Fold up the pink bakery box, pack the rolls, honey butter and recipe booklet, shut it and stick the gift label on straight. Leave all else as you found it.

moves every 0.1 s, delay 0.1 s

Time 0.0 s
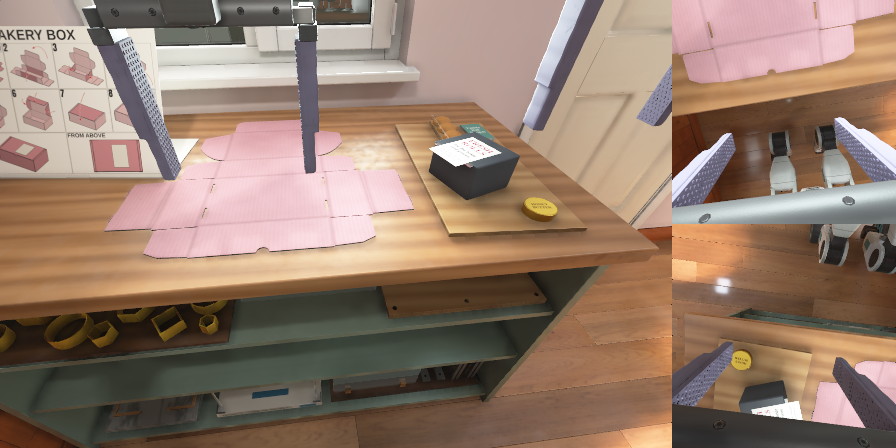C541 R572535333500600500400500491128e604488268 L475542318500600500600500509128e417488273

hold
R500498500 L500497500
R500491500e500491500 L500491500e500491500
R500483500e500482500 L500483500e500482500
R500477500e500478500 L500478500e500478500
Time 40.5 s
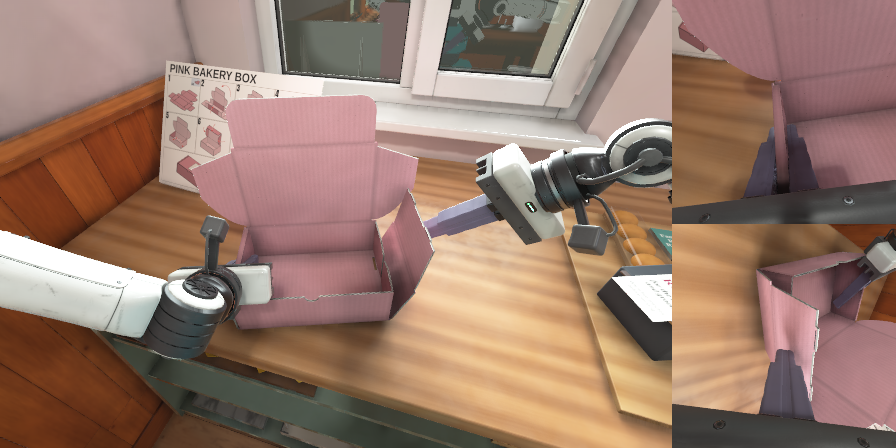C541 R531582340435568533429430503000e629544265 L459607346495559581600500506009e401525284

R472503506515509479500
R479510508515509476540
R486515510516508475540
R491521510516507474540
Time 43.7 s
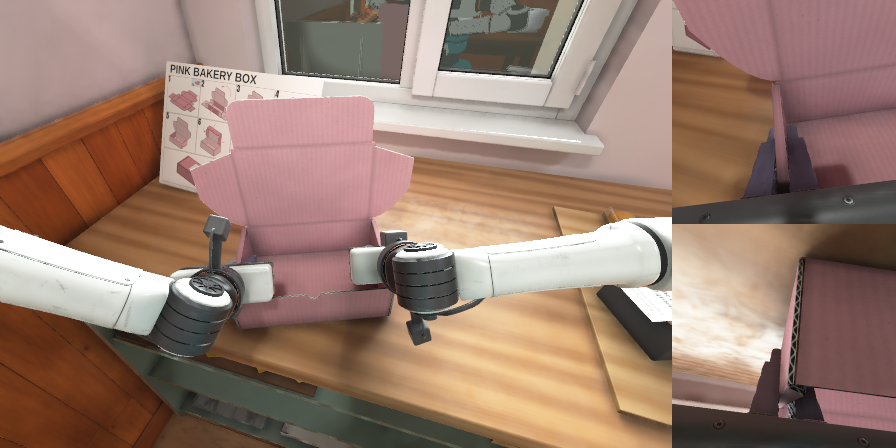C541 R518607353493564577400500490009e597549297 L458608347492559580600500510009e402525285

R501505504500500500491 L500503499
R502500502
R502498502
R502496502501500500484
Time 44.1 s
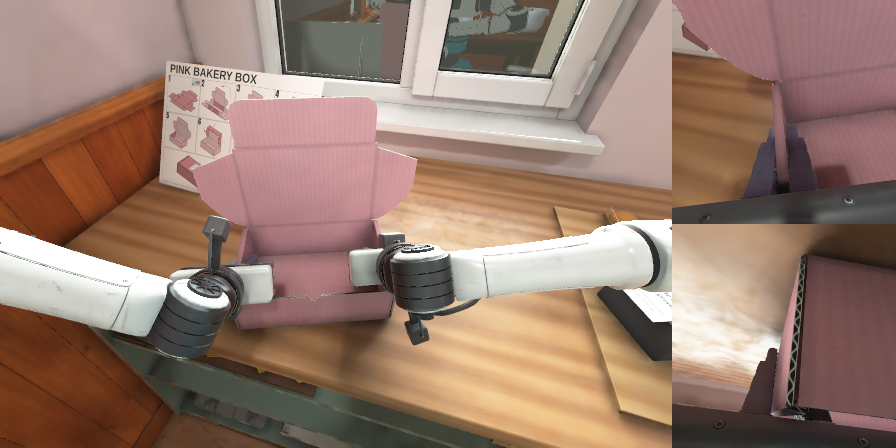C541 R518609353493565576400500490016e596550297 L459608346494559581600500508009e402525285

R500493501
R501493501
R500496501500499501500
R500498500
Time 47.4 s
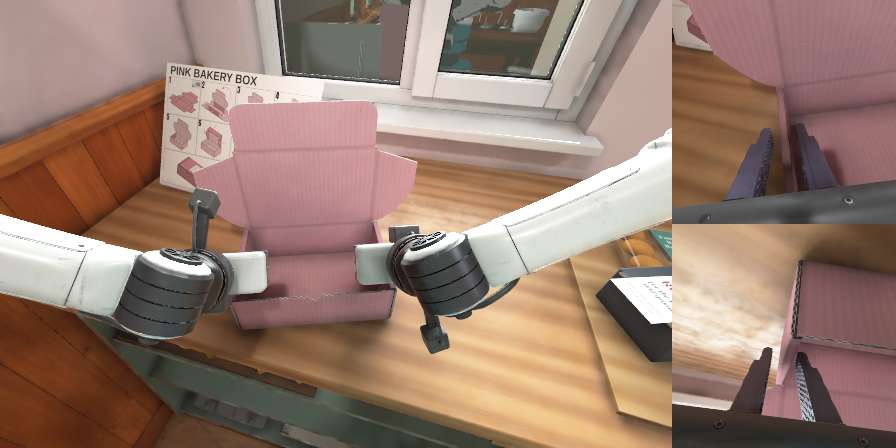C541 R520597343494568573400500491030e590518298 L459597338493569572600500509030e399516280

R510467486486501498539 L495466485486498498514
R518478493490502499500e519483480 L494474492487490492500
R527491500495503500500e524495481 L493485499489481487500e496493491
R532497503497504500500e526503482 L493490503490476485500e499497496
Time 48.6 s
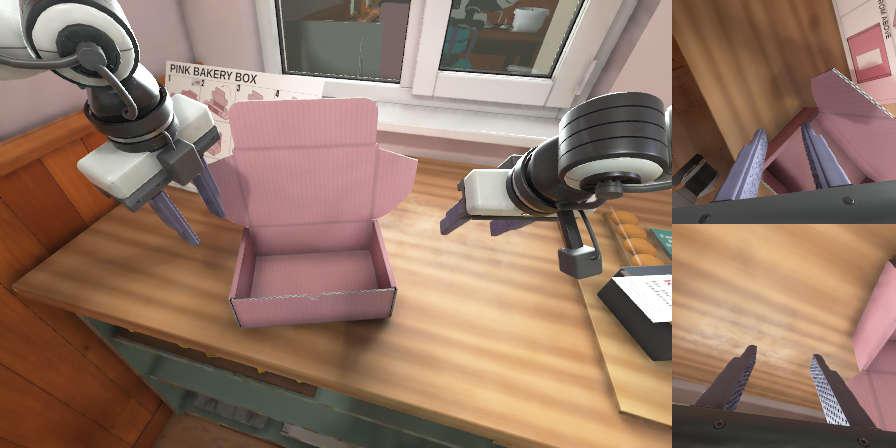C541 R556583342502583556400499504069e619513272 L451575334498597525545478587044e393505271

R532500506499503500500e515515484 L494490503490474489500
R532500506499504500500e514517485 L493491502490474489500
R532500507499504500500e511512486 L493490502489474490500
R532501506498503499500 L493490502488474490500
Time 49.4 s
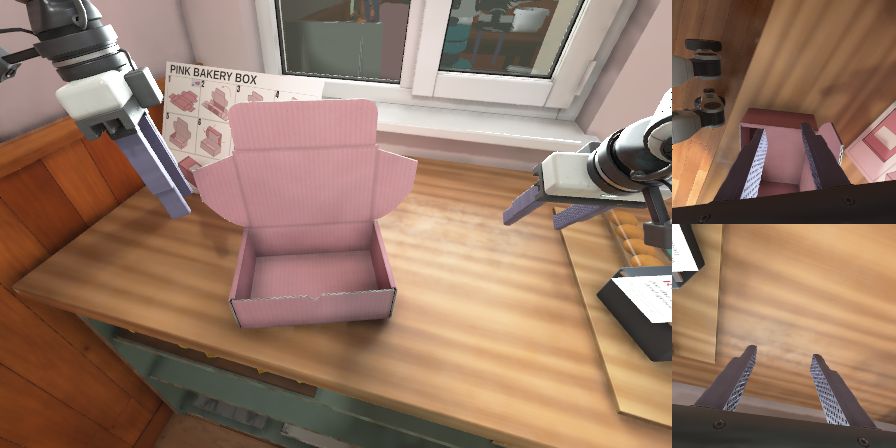C541 R586584348507586551401500514069e631525257 L444565336523597495460514590044e394508273

R532500507498504500500 L494490503486475492500
R532500507498503500500 L494490502487475492500
R531500506499503500500 L493490501487474492500
R532500505499504500500 L493490502488474492500e496501497
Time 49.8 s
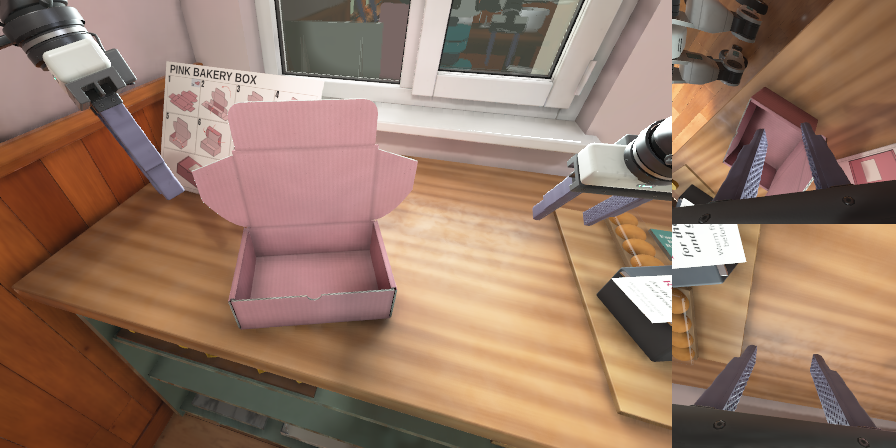C541 R600584351509587548402499519069e633528254 L442560337539591487432538563044e394510274

R532500506498503500500 L493490503488475492500
R532500506498503500500e501499497 L493489502487475491500
R532500506499504500500 L493490502487474490500
R532499506499504500500 L493490502487474490500
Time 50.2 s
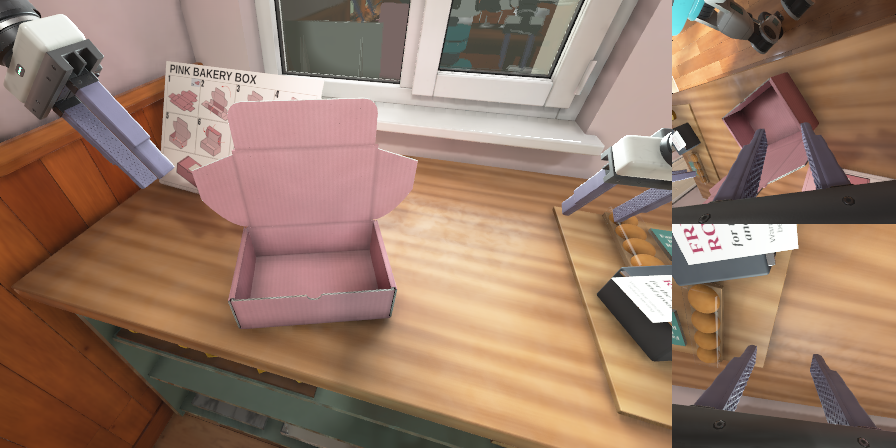C541 R615584354511589545403499524069e633529253 L439556338556582489421557523044e391511272

R532500506499503500500 L494490502487474490500
R531500507499503500500 L498492504485476489500
R532500507498503500500 L501493505483478488500
R532500507498503500500 L503494507482478487500
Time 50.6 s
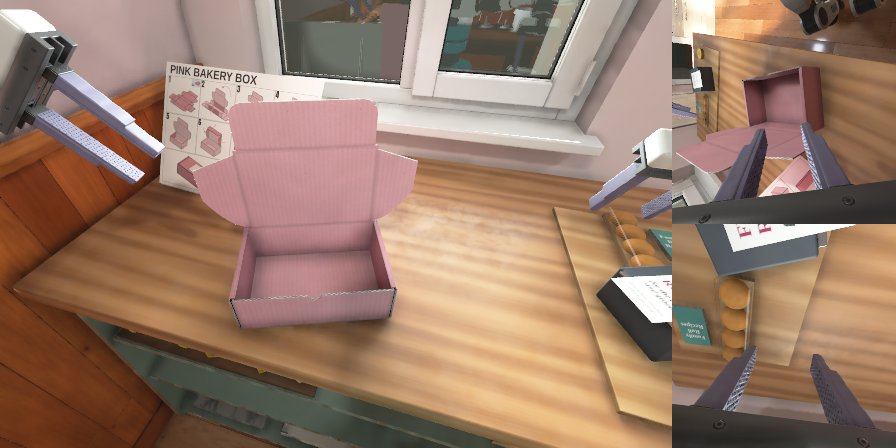C541 R629584356512590542404499528069e633529254 L437552340572569495431570480044e386515268

R532500506499504500500 L503494507482478487500
R530501505499504500500 L505495507481480487500
R529502505499503500500 L508497508479483486500
R528503506499503500500e495493511 L509497509478484485500
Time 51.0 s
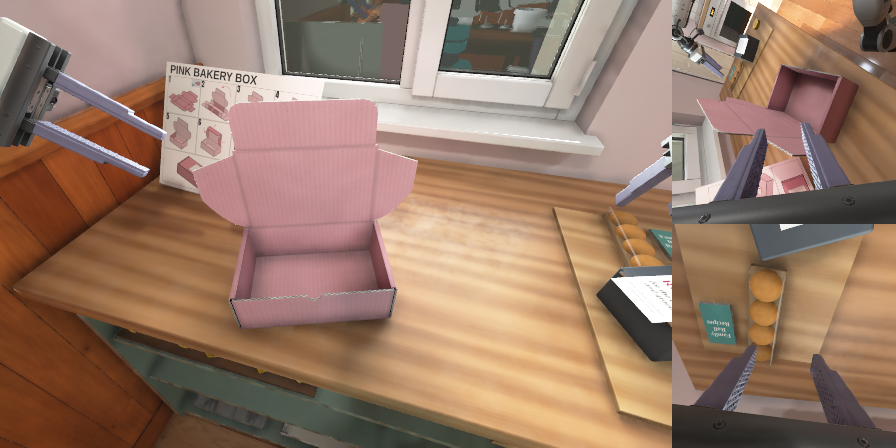C541 R643584359513591540406499533069e632528257 L440550343585553501458569441044e383519267

R526504506499503499500e494494511 L508497509478484485500e497508500
R518509504499502499500e497503508 L508497508478486485500
R510519501 L509496508479489485500
R507523500 L509497509478490485500
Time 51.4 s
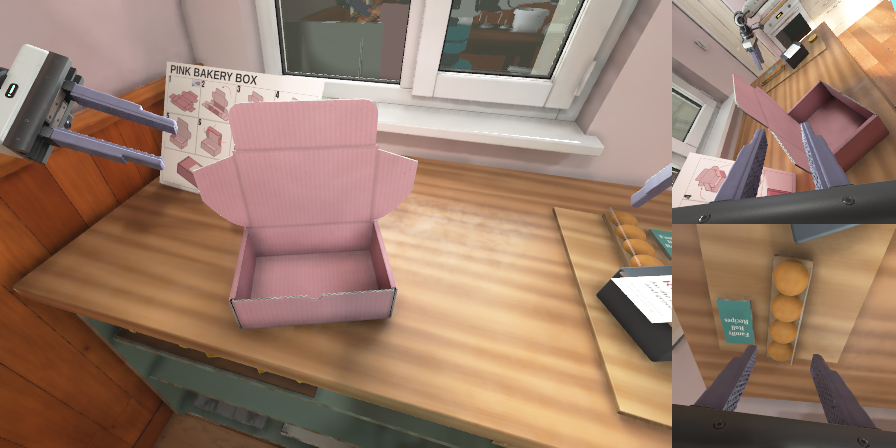C541 R650588361514591538407500536069e630527261 L443549346593535505485553416044e382522268

R504520501 L509497509476491483500
R502512501 L512495512469492478500
L514494515465494475500
L509496510477497483500
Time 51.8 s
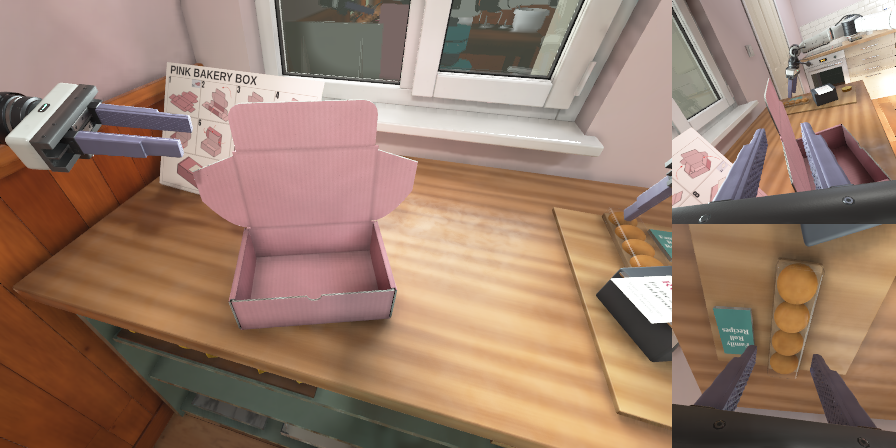C541 R652595361515591538407500536069e630530261 L448547351599509508507513401044e383529270

L502499503492499493500
L500499500
hold
R500504500
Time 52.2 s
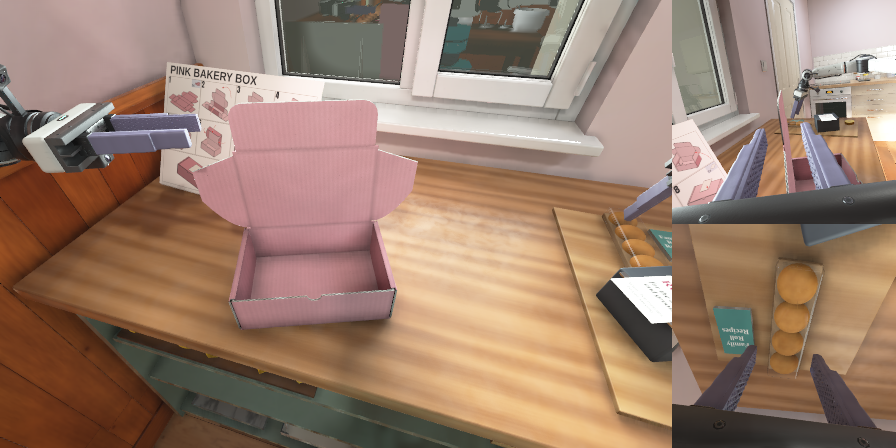C541 R652595361515591538407500536069e630530261 L449546353600499509509498400044e385534273

R499520501500499500500
R497536502500498500500
R498532502
R499520500
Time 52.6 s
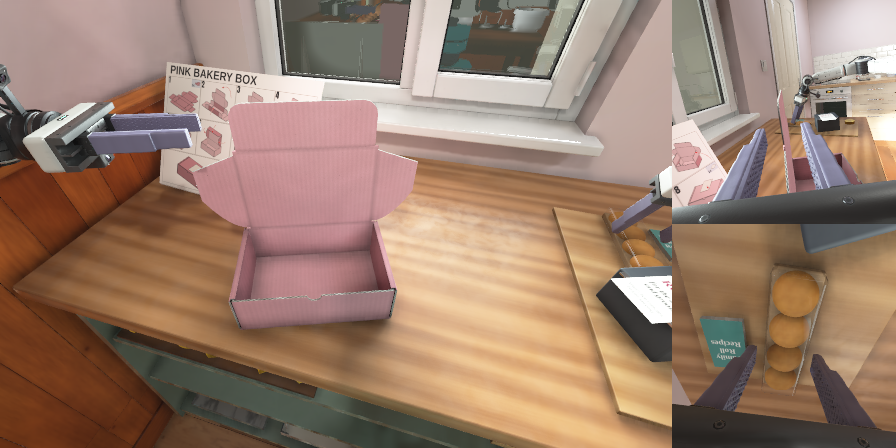C541 R651607361514591538406500534069e630532262 L449546353600500509509498400044e385534273

R500508500
R500503500
hold
R500499500500499500476
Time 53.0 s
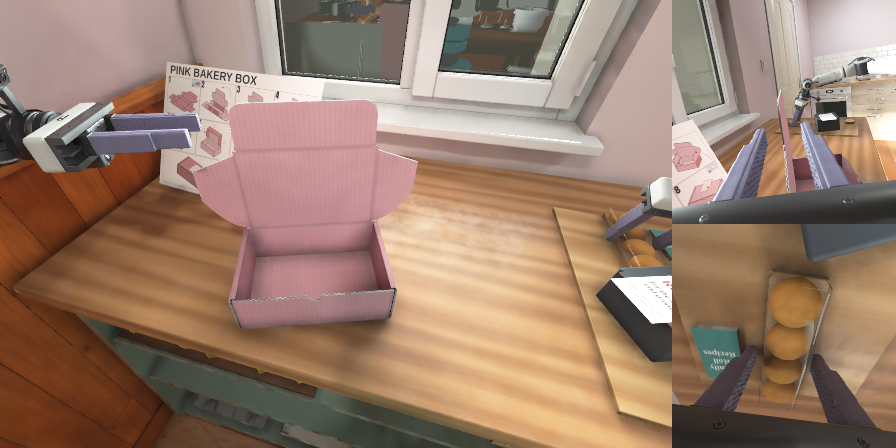C541 R651609361514591538406500534069e630533263 L449546353600500509509498400044e385534273

R500499500
hold
hold
hold
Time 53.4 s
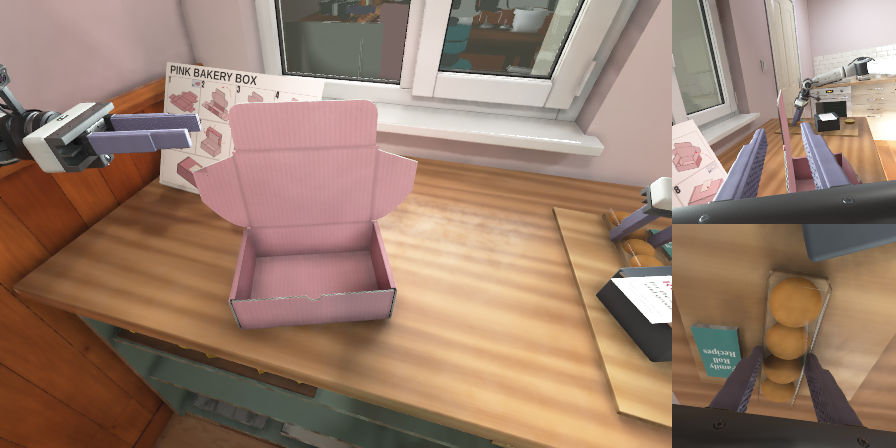C541 R651609361514591538406500534054e630533263 L449546353600500509509498400044e385534273

hold
R500480500
R499458500
R497447499
R493450498500501500500
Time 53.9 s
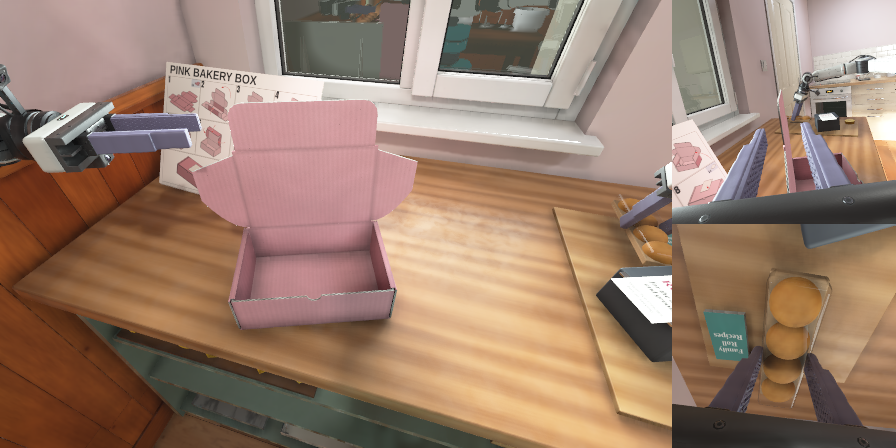C541 R651594361514591538406500533054e630530261 L449546353600500509509498400044e385534273

R476465494500506500500
R458481490500511500500e502493492
R447493488500514500500e500492496
R441498486500515501500 L500500500
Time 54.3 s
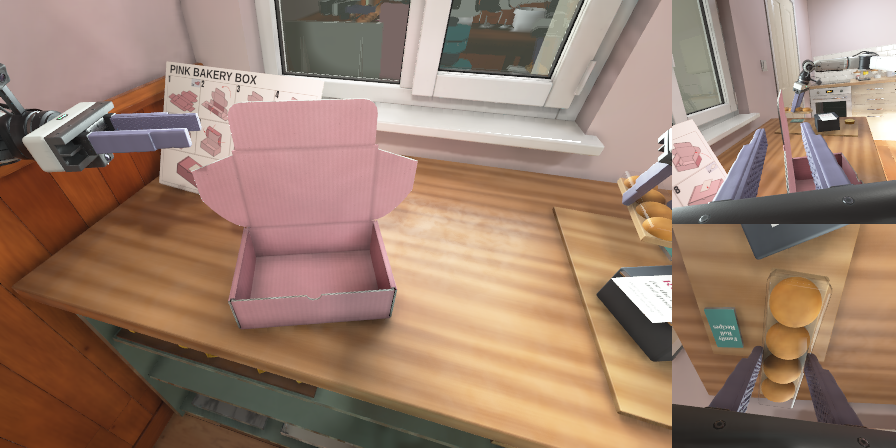C541 R635583357520591537412500547054e631526258 L449545353600500509509498400044e385533273

R439500485499514501500
R439501485499514501500
R438501485499515501500
R438501485500515501500e481482526
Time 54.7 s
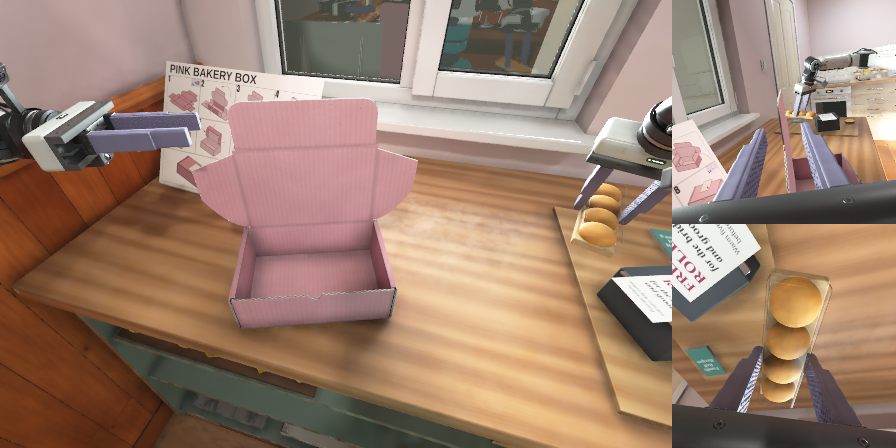C541 R608583351527591531425500566054e627522265 L450545353600500509509498400044e385533273

R438501485500514501500e476480529
R439501485499514501500e471482532
R439501485499515501500e466483534
R438501485500515500500
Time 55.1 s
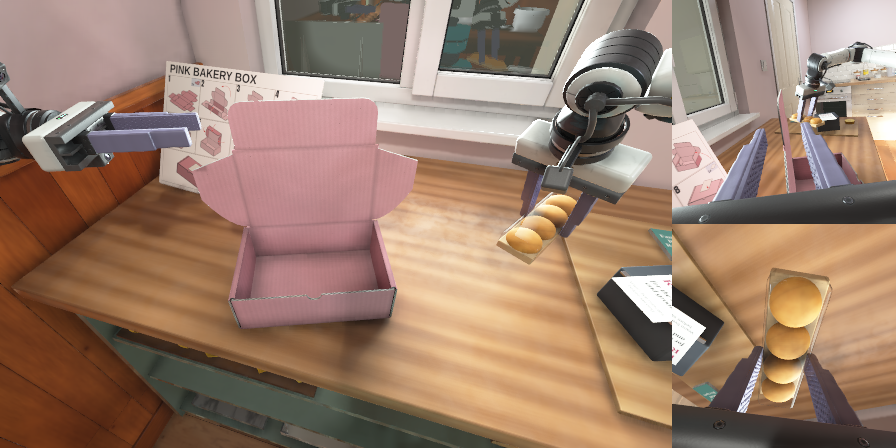C541 R584583345533591525439500579054e618515275 L450545353600500509509498400044e385533273

R439500485500514500500
R439500485500514501500
R439500486500515501500e449491527
R439501487500515501500e446493524
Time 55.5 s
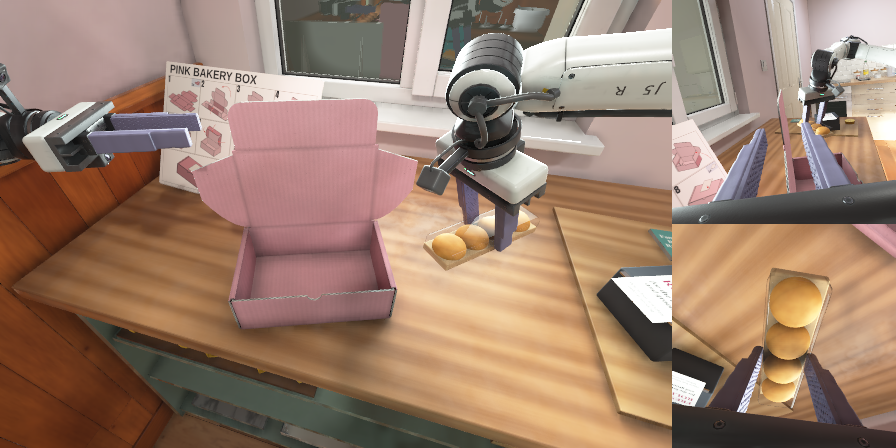C541 R554583338538591516461500592054e593509293 L450546353600500509509498400044e385533273

R440501489500512501500e447497520
R441502492500508501500e447500516
R442503494500507500500
R442504495501507500500
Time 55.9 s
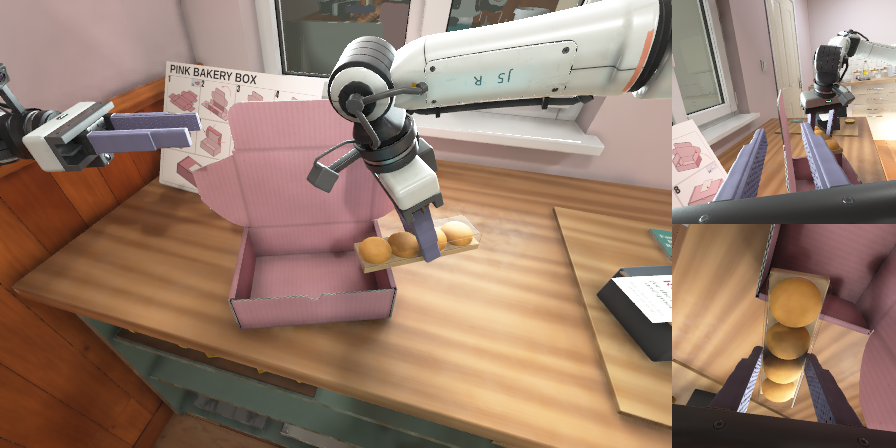C541 R527584334540591509476501597054e568509300 L450546353600500509509498400044e385533273

R442503495501507501500
R442503495501507501500
R442503495501507501500
R445503495500506501500
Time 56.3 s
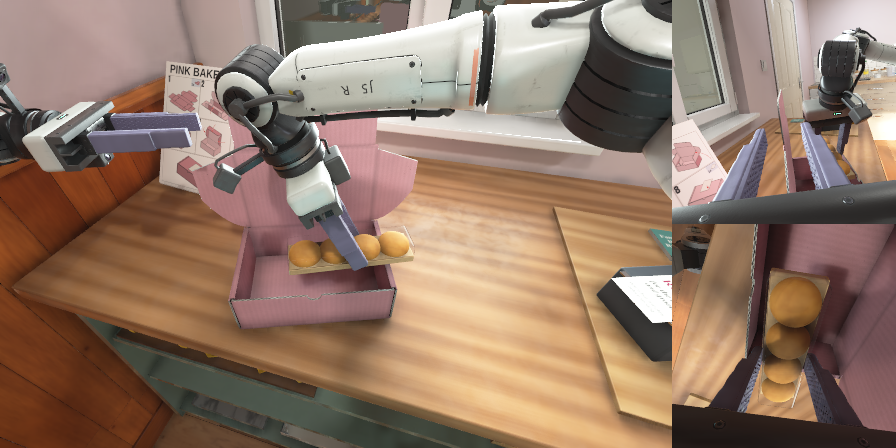C541 R501586331541591505488500599054e543514301 L450546353600500509509498400044e385533273

R467502497500503500500
R490501500501501500500
hold
R502499501
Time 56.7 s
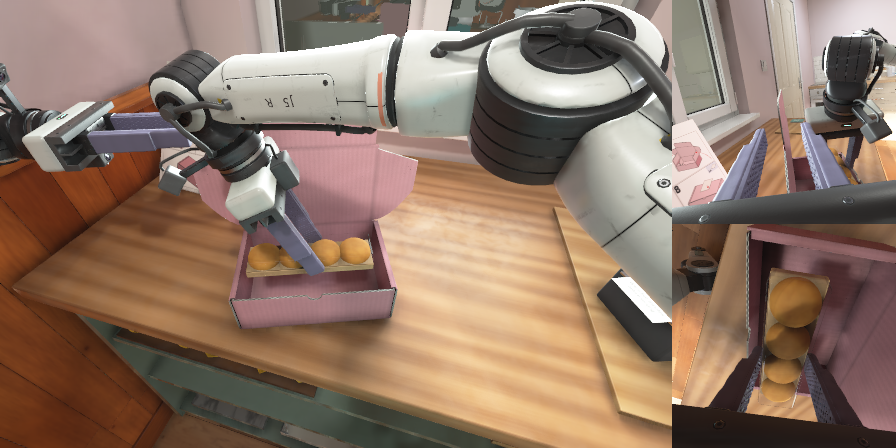C541 R492587331541591503491500600054e533517299 L450546353600500509509498400044e385533273

R500499500
hold
R500511500
R501533501
R501545502
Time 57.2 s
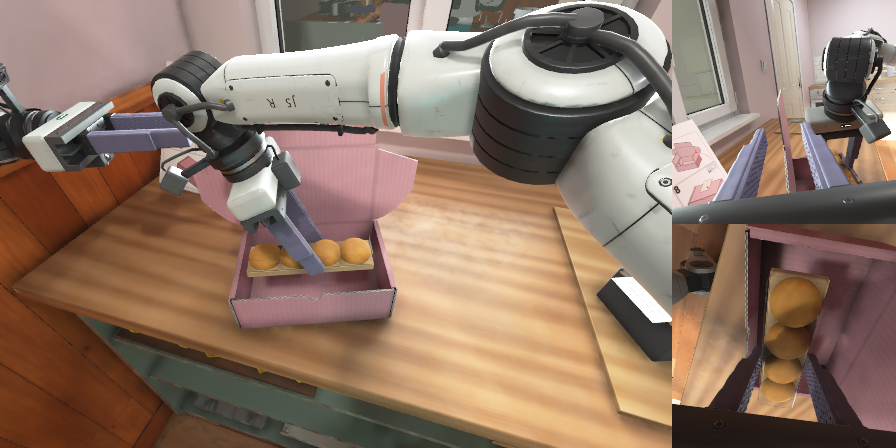C541 R492590331541591504491500600054e533520300 L450546353600500509509498400044e385533273

R501544501
R500534501
R500523500
R500513500500500501510
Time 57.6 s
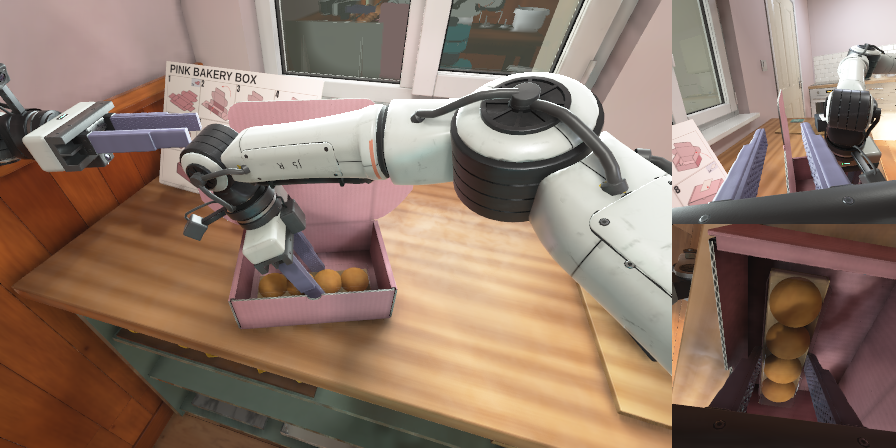C541 R493607331541591503491500600054e532528301 L450546353600500509509498400044e385533273

R500505500
hold
hold
hold
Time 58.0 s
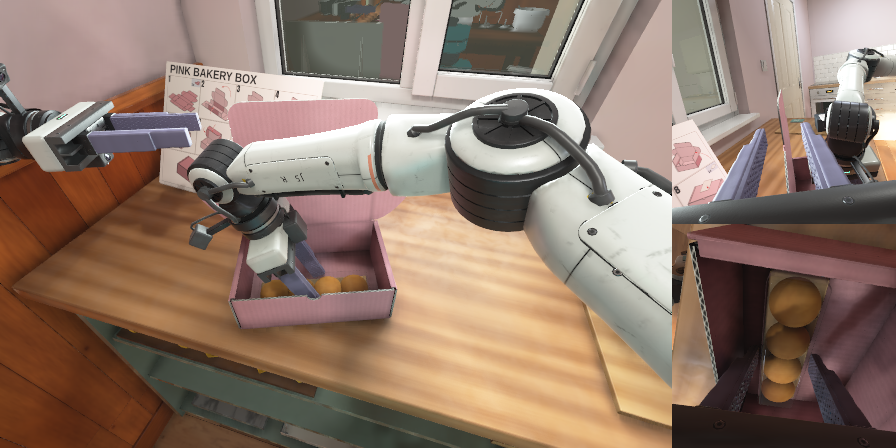C541 R493610331540591503491500600064e533529301 L450546353600500509509498400044e385533273

hold
R500477500
R500454500
R500446500
R504450500500500499515e505471493
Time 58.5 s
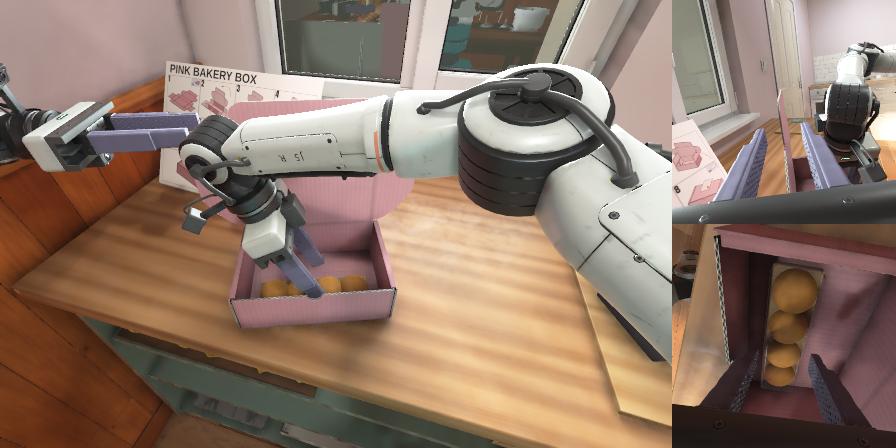C541 R493600331540592504491500600064e534524300 L450546353600500509509498400044e385533273

R527468502500499499500
R551488504500498500500
R562497506
R563498506499499501500
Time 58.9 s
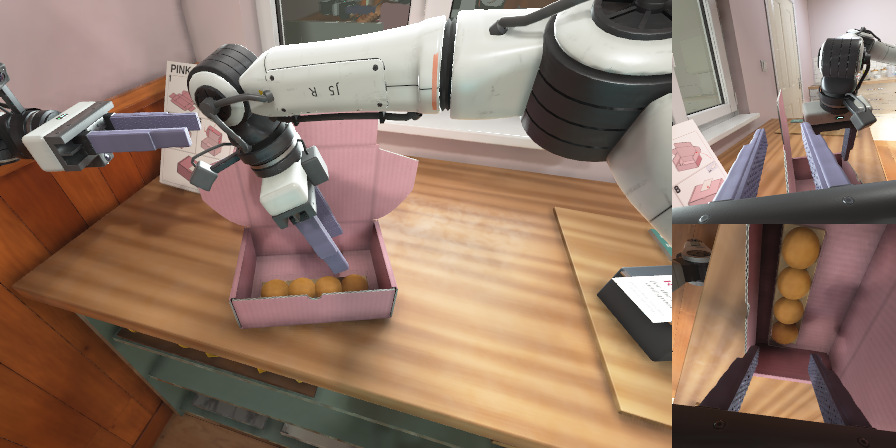C541 R508585332540592505489499599064e553512301 L450545353600500509509498400044e385533273

R562497505499498501500
R562498504499498500500
R561498500499498500500e555494487
R560498493499498500500
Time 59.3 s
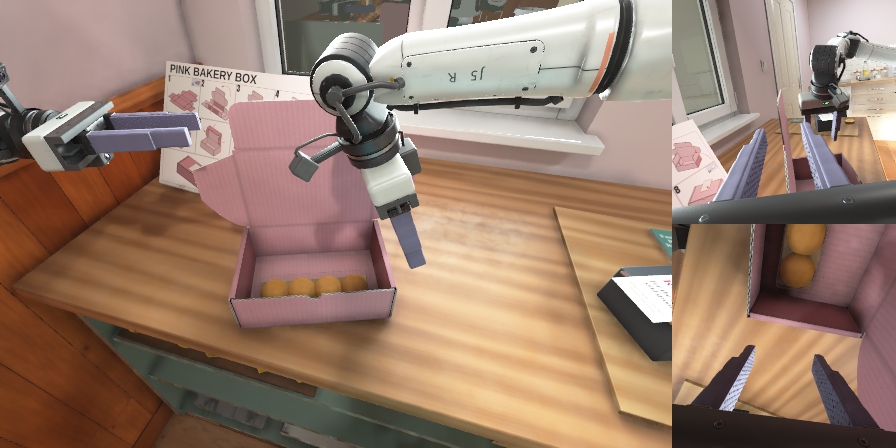C541 R532584334538592506487499599079e573510300 L450545353600500509509498400044e385533273

R557498485499497500500
R555500477499496501500
R555500473499496501500
R555500470499497501500
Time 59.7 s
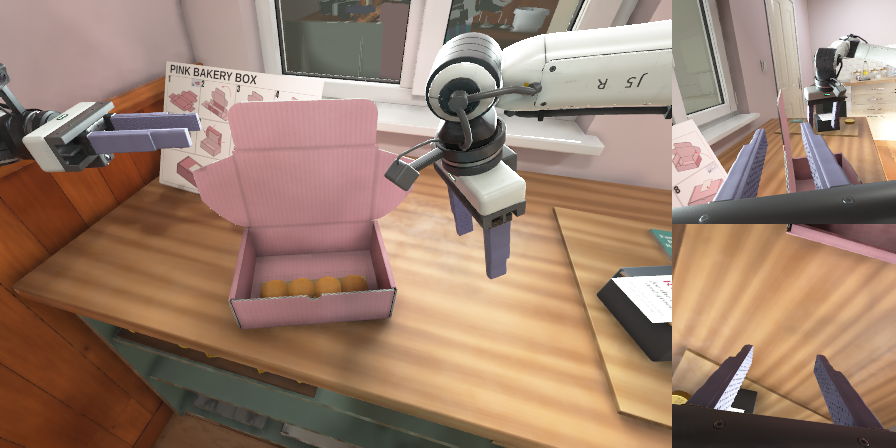C541 R557584328536593507481500598079e599509289 L450546353600500509509498400044e385534273

R554500469499497501500e550513455
R554500470499496500500e547518450
R554499470499496500500e543527447
R554500470499497501500
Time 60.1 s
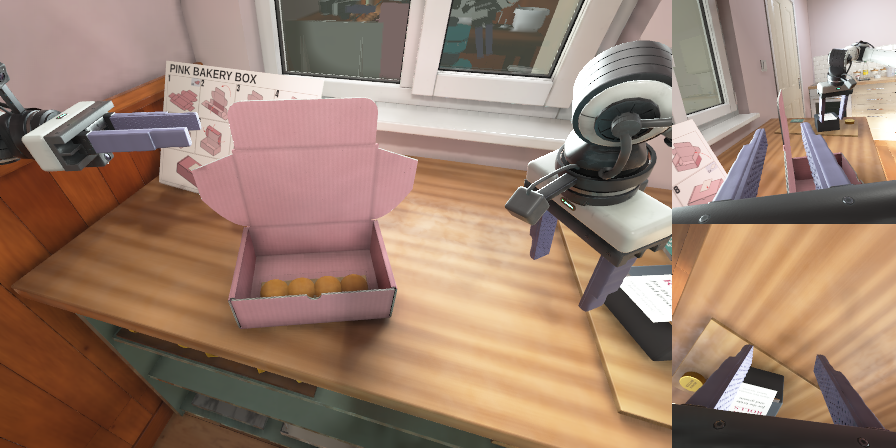C541 R581583315533594509475499597079e623516269 L450545353600500509509498400044e385533273

R555500470499497501500
R555500470498496500500
R554499471498496500500
R553500472499497500500
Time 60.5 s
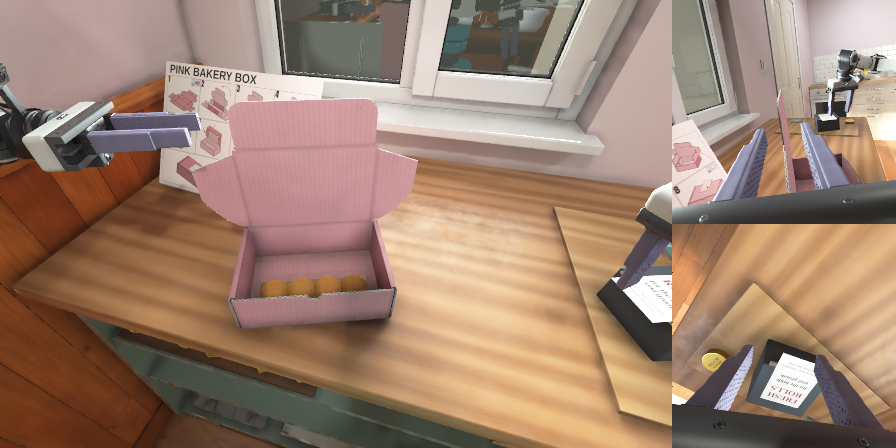C541 R608584300529595511468499595079e637541236 L450546353600500509509498400044e385533273

R554500471499497500500e498532446
R555500470499497500500e494516445
R552503471498497499500e492506449
R546509475499497499500e490497454
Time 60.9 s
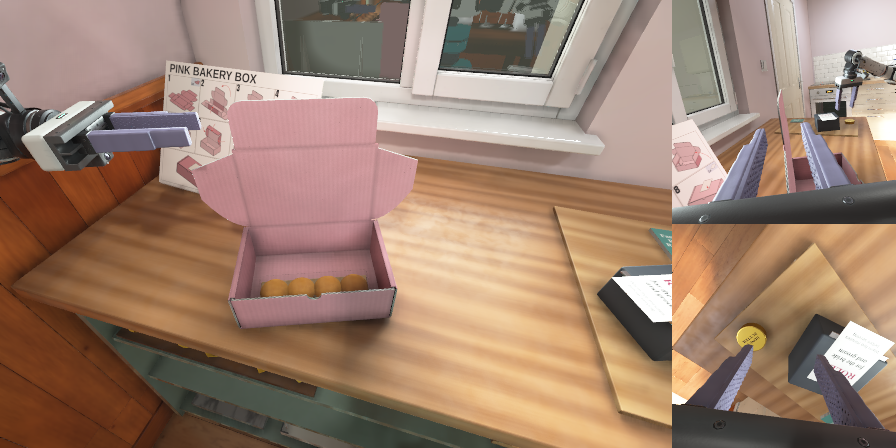C541 R628584289527596512464499593079e636551217 L450545353600500509509498400044e385533273

R531522484499498499500e491489463
R515534493e493491476
R505526498e496497489
R501510500e499500496
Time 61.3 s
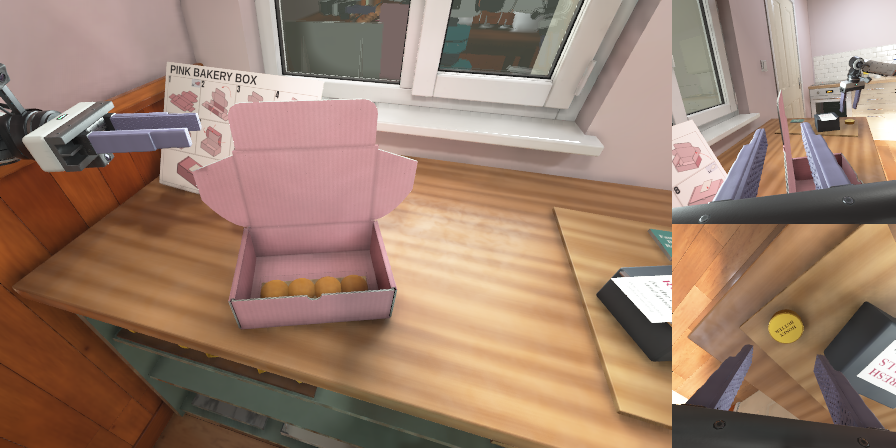C541 R642596281527596511461500592079e632549201 L450546353600500509509498400044e385534273

Re500500500
hold
hold
R499520500
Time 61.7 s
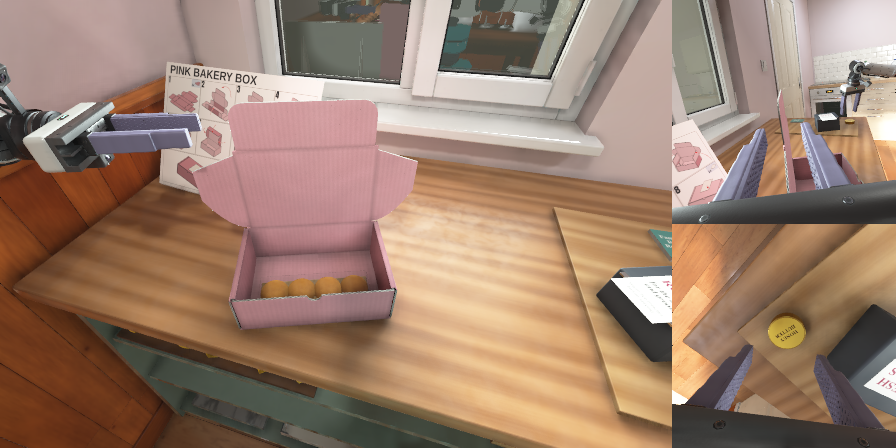C541 R642596281527596512461500592079e632549201 L450546353600500509509498400044e385534273

R498537500
R499533500
R499520500e499502498
R499509500
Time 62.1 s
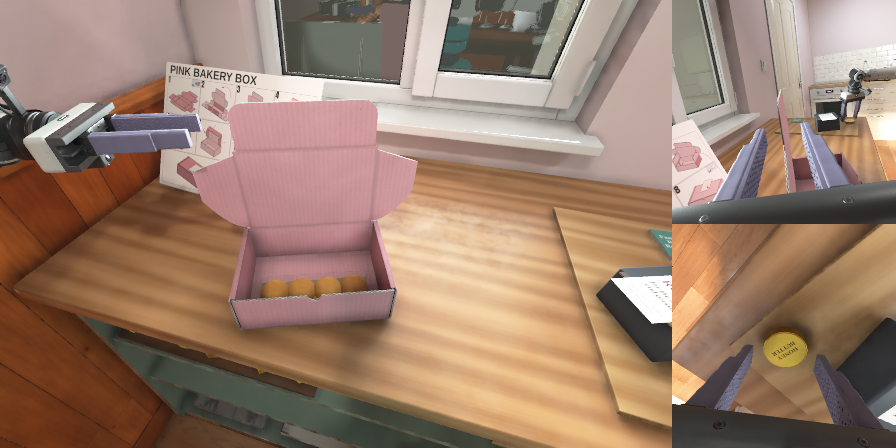C541 R642608281527596511461500592079e631548199 L450546353600500509509498400044e385534273

hold
hold
R500500501500500500466
hold
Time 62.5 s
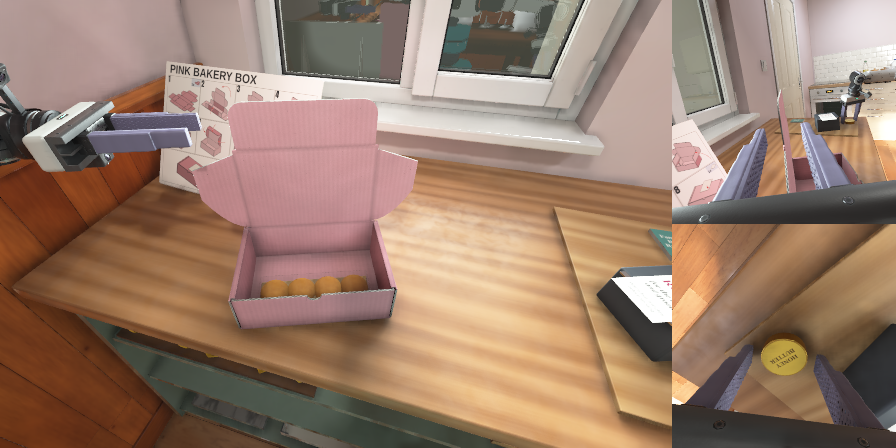C541 R641610281527596511461500592079e631548199 L450546353600500509509498400044e385533273

hold
hold
hold
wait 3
R500478500
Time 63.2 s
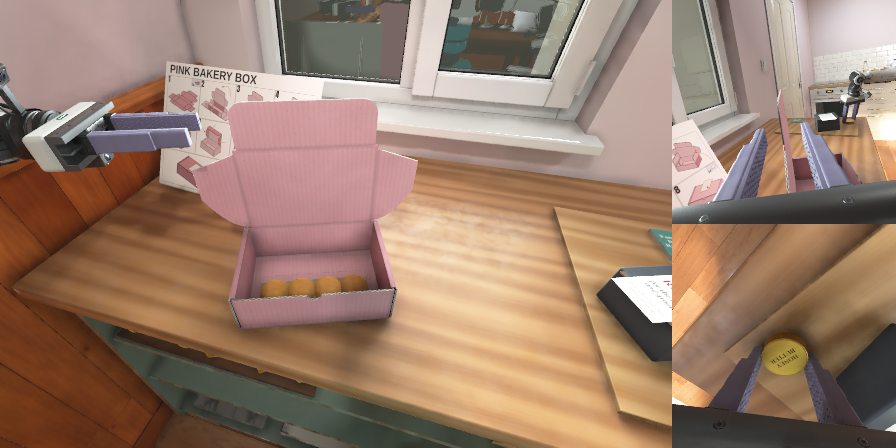C541 R641610281527596511461500592054e631548199 L450546353600500509509498400044e385533273

R500456500e502501505
R498448501e505495510
R493451505500499500500e507482514
R476466515499494500500e510479520
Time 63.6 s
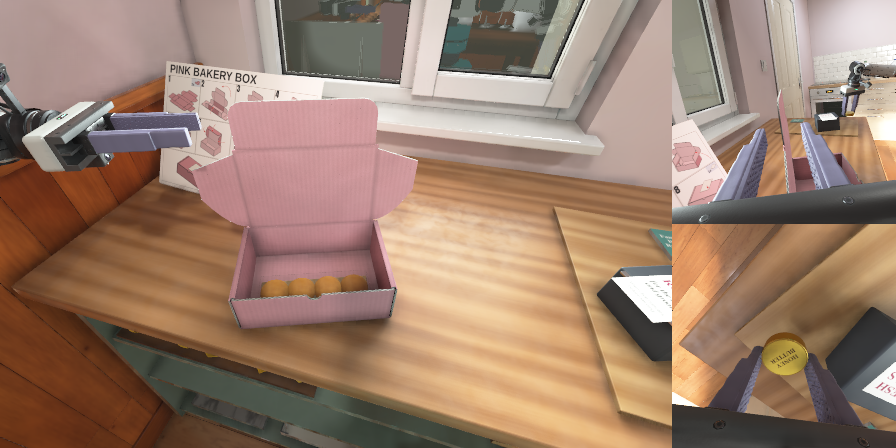C541 R641594282527595512461500592054e632547201 L450545353600500509509498400044e385533273

R459483526499488500500 Le501496501
R450494533499484500500e511493540
R446498535500483501500e508495547
R444500535500483501500e505495552
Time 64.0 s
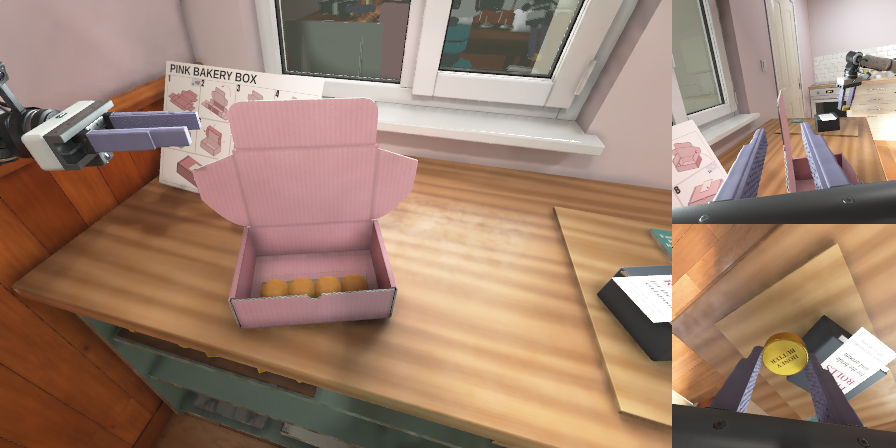C541 R623584294525596516444501583054e637539220 L450545353600500509509498400044e385532273

R443500536501484501500
R444501536501484501500
R444500535500483501500
R444500535500483501500
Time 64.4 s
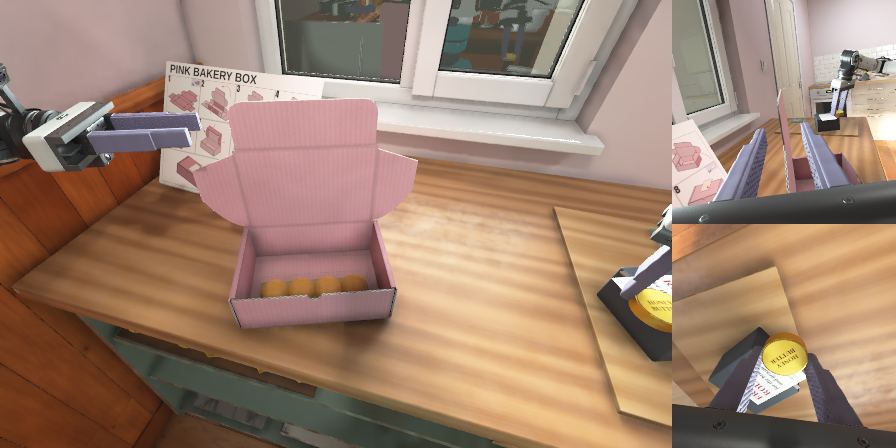C541 R597584310520596522425500566054e636536247 L450546353600500509509498400044e385533273

R445500536501483500500e480492556
R445500536501483500500e475492554
R444499536501484501500e470491551
R444500536501484501500
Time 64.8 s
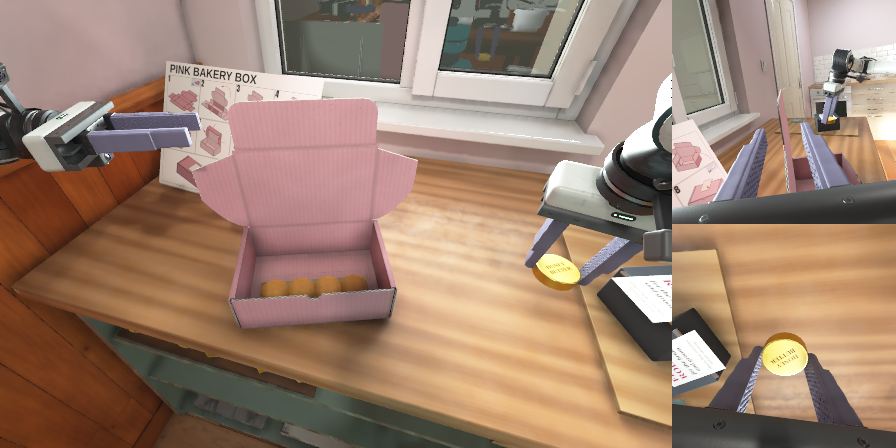C541 R576584323515596525412501547054e628534266 L450546353600500509509498400044e385533273

R445500535501483501500
R444500532501483501500
R443500529501485500500
R442501521501488500500
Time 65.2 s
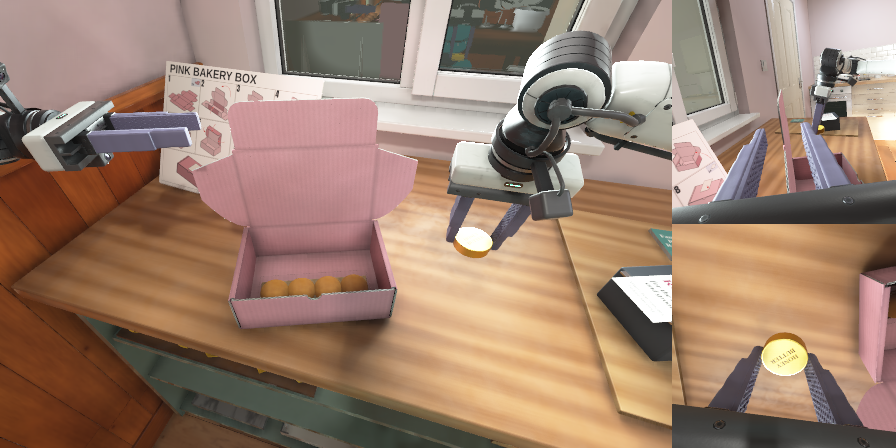C541 R547585340506596528402500521054e607531290 L450545353600500509509498400044e385533273

R441502512501492501500
R441502507501493501500
R441502505501493500500
R440502503501494500500
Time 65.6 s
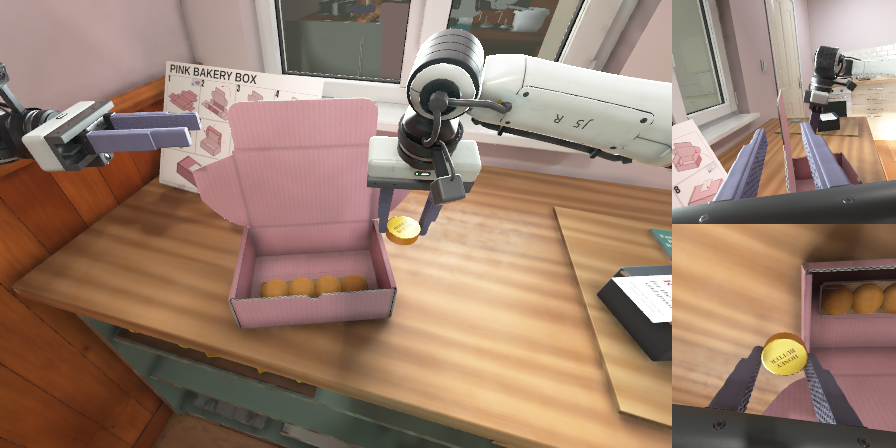C541 R524585345503596529400500509054e592531299 L450545353600500509509498400044e385533273

R439502503500494501500
R439502503500493501500
R440503503501493501500
R440503503501494501500
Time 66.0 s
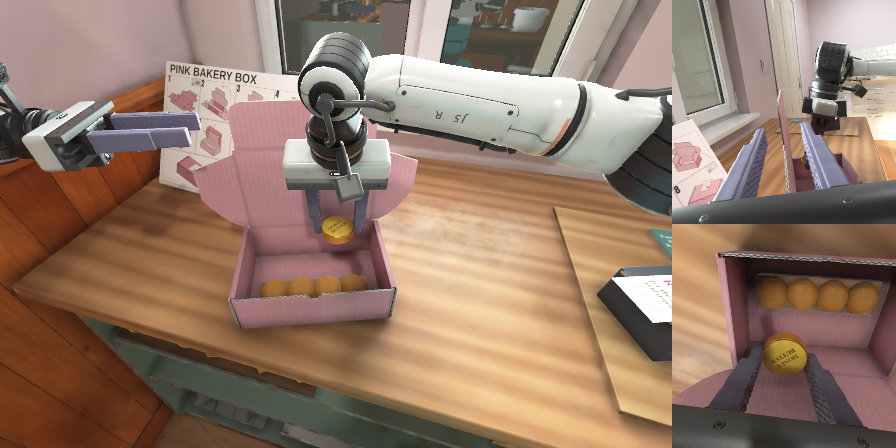C541 R497586346501596528400501500054e568530306 L450545353600500509509498400044e385533273

R444502503501494501500
R465501502
hold
R501499501
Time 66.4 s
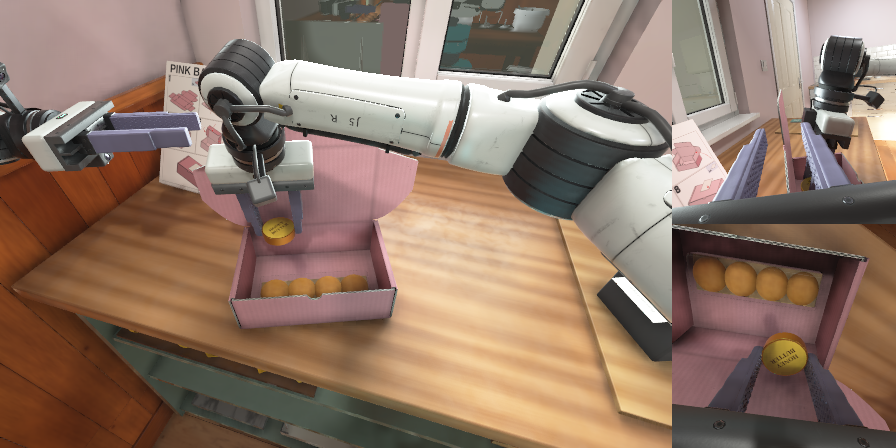C541 R475588347498596529400501492054e548530305 L450546353600500509509498400044e386533273

hold
R500504500
R500522500
R501541500
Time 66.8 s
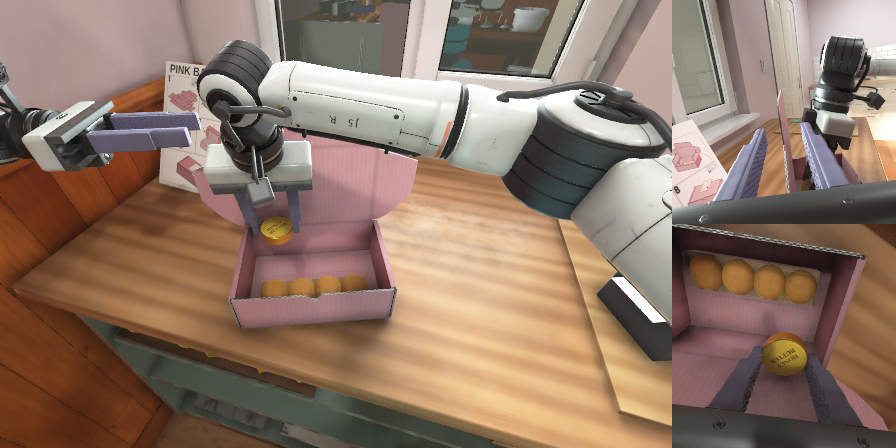C541 R475588347497596529400500492054e548531305 L450545353600500509509498400044e385533273

R500545501
R500540500500499500500
R500529500
R500518500500500500510
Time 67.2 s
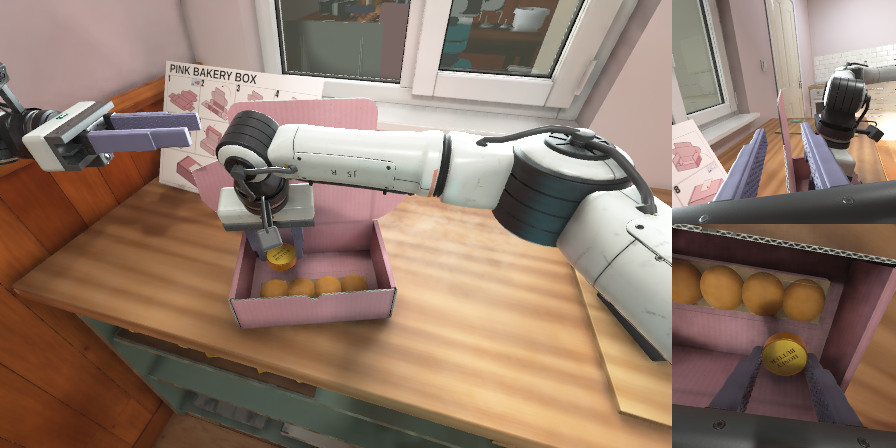C541 R475606347498596529400500491054e548539306 L450546353600500509509498400044e385533273

R500509500
hold
hold
hold
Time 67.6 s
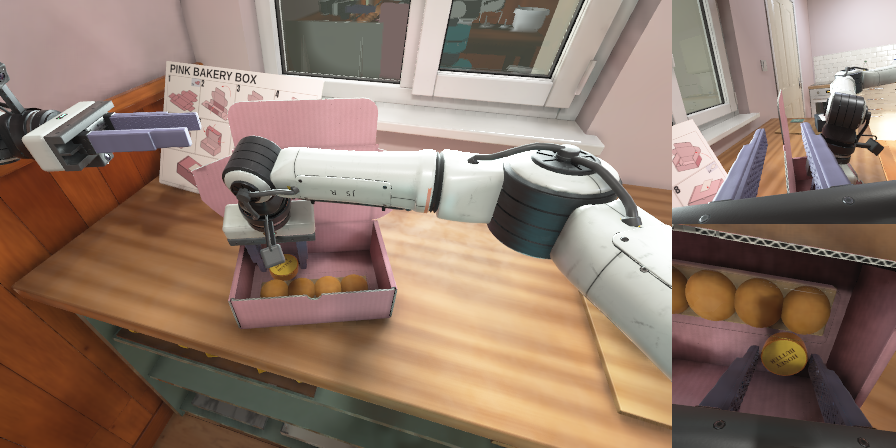C541 R475611347498596529400500491064e548542305 L450545353600500509509498400044e385533273

hold
R500477500
R500454500
R501445500
R505450500499501500515
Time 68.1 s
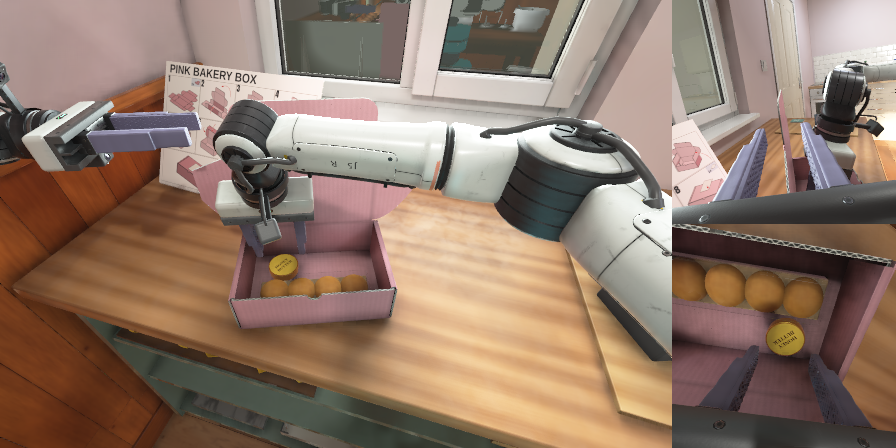C541 R475595347497596529400500491064e548534306 L450545353600500509509498400044e385533273

R528469499498508500500
R553488498496515501500
R565497498494518502500
R566498498494519501500
